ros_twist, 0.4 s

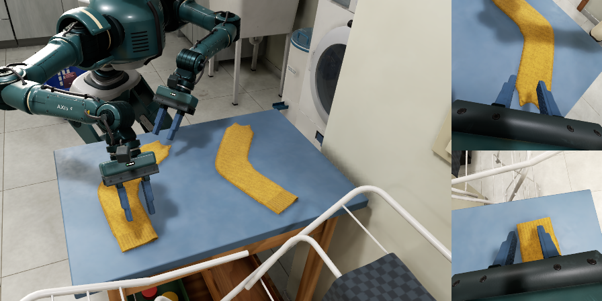R 527 -565 883, 47 -31 -83, -53 -85 1, 38. L 394 -302 887, 1 -65 -76, -100 -2 0, 38. Base. Camera 945 -1002 1494, -36 71 -60, 87 49 5

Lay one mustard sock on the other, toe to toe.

right_twist: {linear: {x: 0.012, y: 0.003, z: -0.055}, angular: {x: 0.00, y: 0.00, z: 0.00}}
right_gripper: {position: 0.038}
left_twist: {linear: {x: 0.000, y: -0.005, z: -0.057}, angular: {x: 0.00, y: 0.00, z: 0.00}}
left_gripper: {position: 0.038}
cmd_vel: {linear: {x: 0.000, y: 0.000}, angular: {z: 0.000}}
